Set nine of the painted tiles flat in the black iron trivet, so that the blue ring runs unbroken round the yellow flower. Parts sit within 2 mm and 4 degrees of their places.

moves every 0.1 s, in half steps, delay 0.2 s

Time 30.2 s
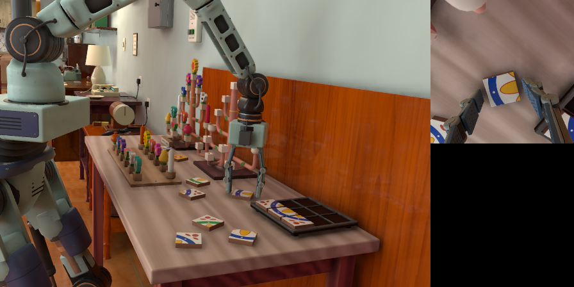C512 R524587530499600500596501473070e469451514

hold
hold
hold
hold
R500500500500500500493
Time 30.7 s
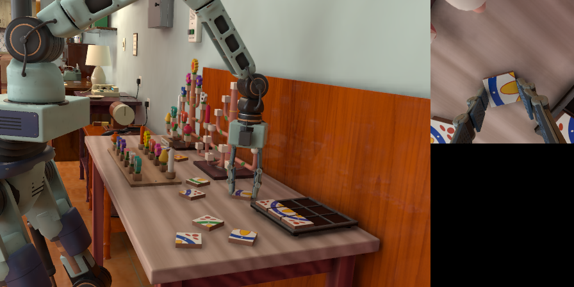C512 R524587530499600500596501473051e469451514

hold
hold
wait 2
R501484498
R503468497500502500500
R516458488500512500500
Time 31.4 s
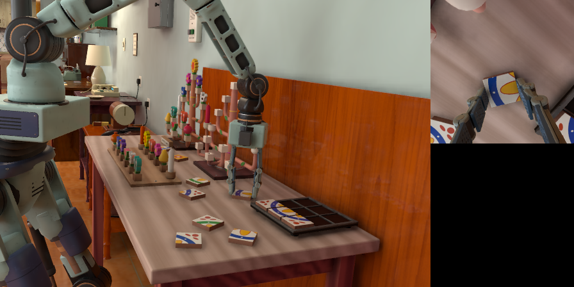C512 R524587530499600500596501474051e469451514

R529464477500526500500
R548472462500544500500
R560484451500556500500
R567492447500560500500
R568498445498562499500
